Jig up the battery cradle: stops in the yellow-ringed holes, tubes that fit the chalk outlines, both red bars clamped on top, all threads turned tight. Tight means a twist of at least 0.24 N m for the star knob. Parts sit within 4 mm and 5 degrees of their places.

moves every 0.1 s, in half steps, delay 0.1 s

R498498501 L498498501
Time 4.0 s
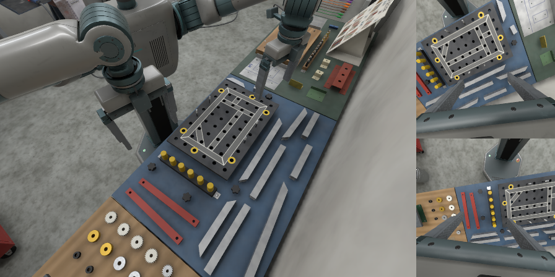C558 R459610324500600500579500561128e378556302 L550620376500600500579500561128e574565456

B495503500
B484509500
B472517499
B464522499
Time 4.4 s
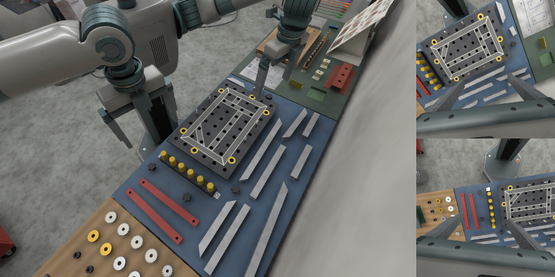C558 R458611327500600501579500561128e377556305 L549620379500600501579500561128e574565459

R498492516 B463522500
B471517500
B486508500
hold
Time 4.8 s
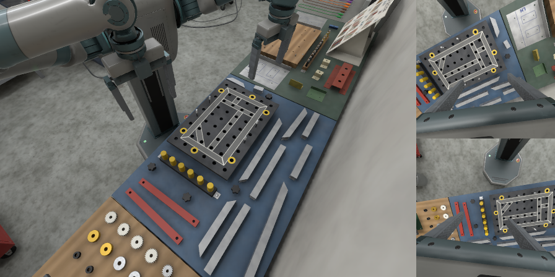C558 R455609348500600499579501561128e375556322 L547619399500600499579501561128e572565477

hold
hold
hold
hold
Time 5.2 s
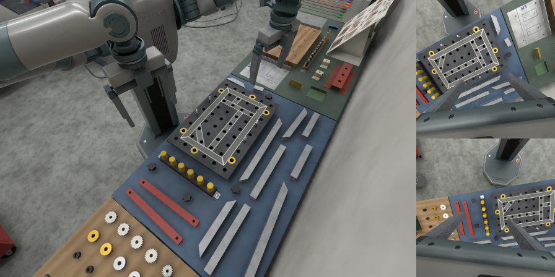C558 R456611343500600501579500561128e375557322 L547620394500600501579500561128e572565476

hold
hold
hold
hold
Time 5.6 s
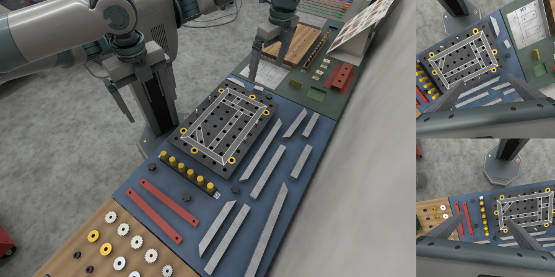C558 R456610345500600500579500561128e375556323 L547620397500600500579500561128e572565477

hold
hold
hold
R487498484 L479498492
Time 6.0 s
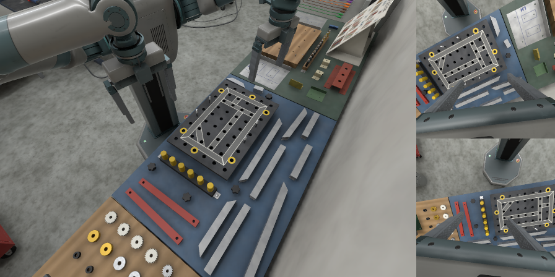C558 R456610345500600500579500561128e375556323 L547620397500600500579500561128e572565477

R473500462 L458500477
R453500431 L426498459
R438500411e435532491 L404498447
R428500396e430534493 L388498441
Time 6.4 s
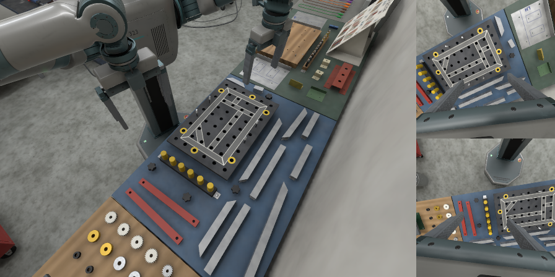C558 R451610338500600500579500561128e371559322 L540620392500600500579500561128e570564472

R424498391e429534495 L382498437500500500460
R423498389e436536497 L380498438500500500460
R425498389e441534499 L381500435498500501460
R425502389e448532500 L381502435498500501460
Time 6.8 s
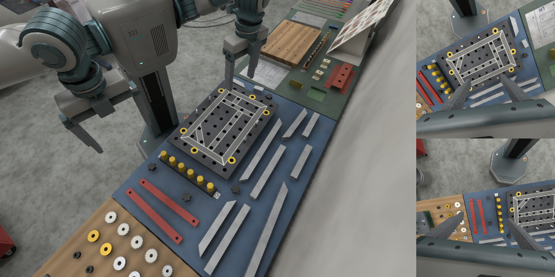C558 R439610319500600501579499561128e358564321 L520620381500600501579499561088e564559457

R425506390 L381504435498500501460
R425516390 L382508437500500500489e429484400
R429528393 L382512437e426488401
R436550405 L383516439e423494405
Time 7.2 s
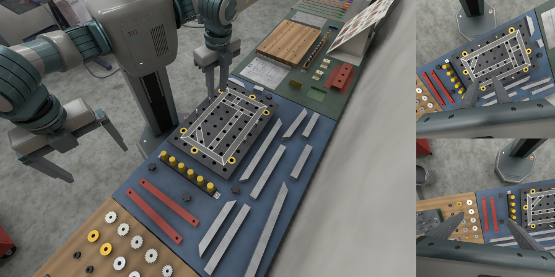C558 R426612300500600501579499561128e349570321 L500621370501600501579499561038e553555440

R447568420 L383520439499500503500e422502407
R465574448 L385528438e419510411
R479568470 L387534439e415514412
R491546489 L391544442
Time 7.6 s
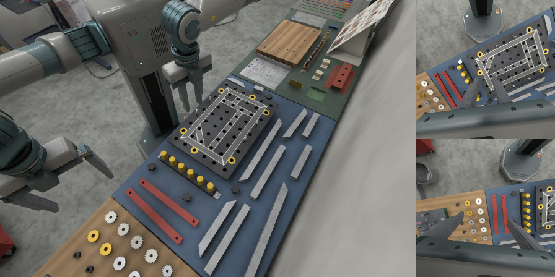C558 R418623287500600501579499561128e343577321 L481625359500600501579499561038e539554424

L394552445
L399566447
L407578450
R502498504 L419592456
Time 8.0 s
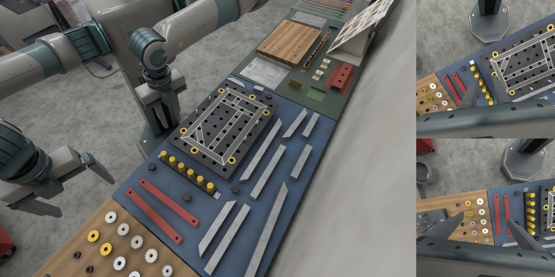C558 R417628286500600500579500561128e342580320 L463634349500600501579499561038e525558410

L431604464e441560442
L449608476
L465606484
L480590493
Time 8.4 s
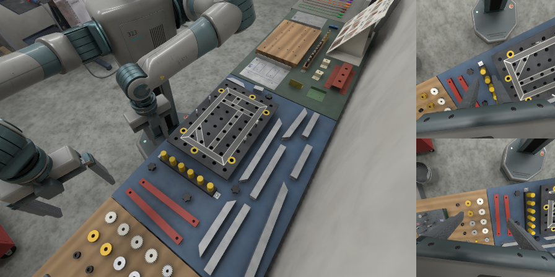C558 R417628286500600500579500561128e342580320 L452652342500600501579499561038e514568399

L490570498
L496540502
hold
hold
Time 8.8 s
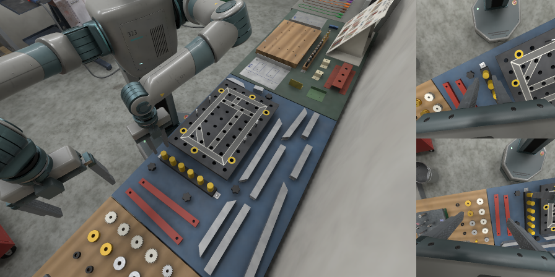C558 R417628286500600500579500561128e342580320 L450663341500600501579500561038e513576396

hold
L501498502
hold
hold
hold
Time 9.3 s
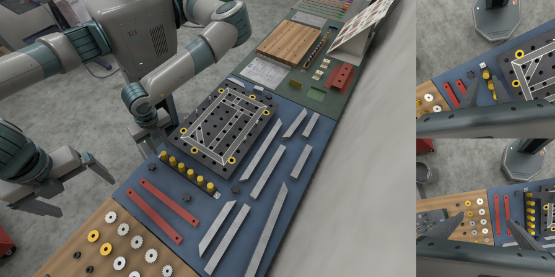C558 R417628286500600500579500561128e342580320 L450664341500600500579500561038e513576396

hold
hold
L500498504
R500494506 L500496506
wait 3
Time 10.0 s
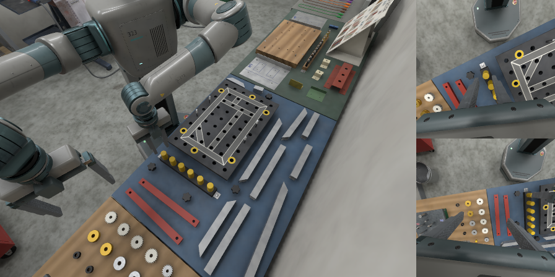C558 R417627286500600500579500561128e342579321 L450663342500600500579500561038e513576396

hold
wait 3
L502518504
L502540504e494520492
L500566504e493534488
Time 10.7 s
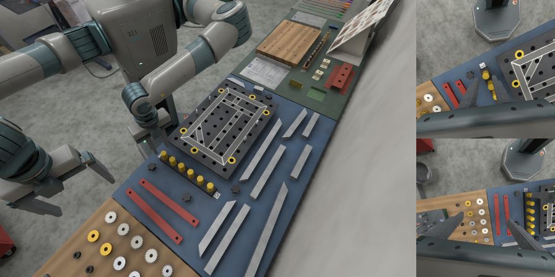C558 R417627286500600500579500561128e342579321 L450665342500600500579500561038e513576396

L500578504e492542486
L500574504e494550485
L502558504
L501534502
